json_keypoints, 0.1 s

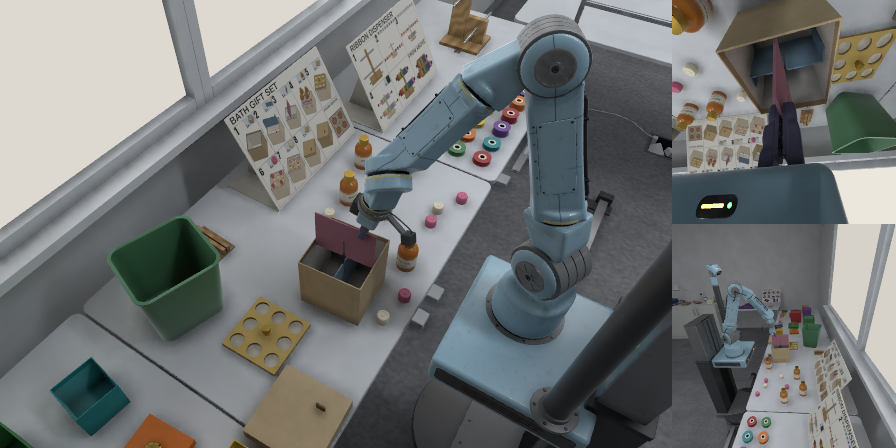R 419 95 250, 21 2 -98, -7 100 0, 2. Base. Camera 101 717 1093, 34 -55 -76, -85 -53 1
{"arm": {"points": [393.4, 92.9, 366.7, 419.9, 84.0, 249.5, 418.3, 105.6, 249.5]}, "base": [0.0, 0.0, 0.000]}

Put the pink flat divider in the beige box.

{"arm": {"points": [393.9, 92.1, 347.7, 420.4, 84.0, 230.5, 418.9, 104.0, 230.5]}}
